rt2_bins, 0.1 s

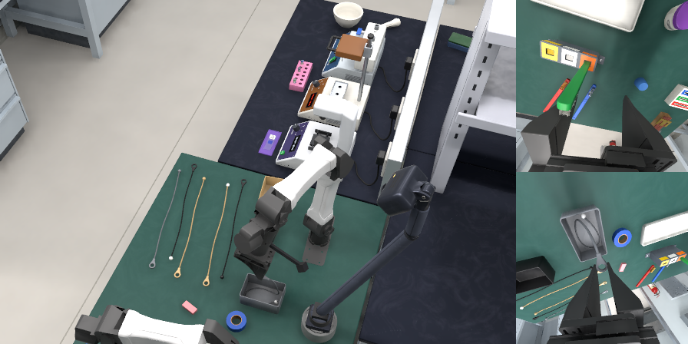R 181 -39 150, 25 19 -95, 3 98 21, 18. L 398 299 133, 2 -1 -100, -2 100 -1, 75. Camera -28 806 1658, 16 -61 -77, -96 -26 1

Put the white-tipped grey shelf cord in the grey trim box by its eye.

0 137 130 118 120 128 120 226 128 128 128 128 128 128 0
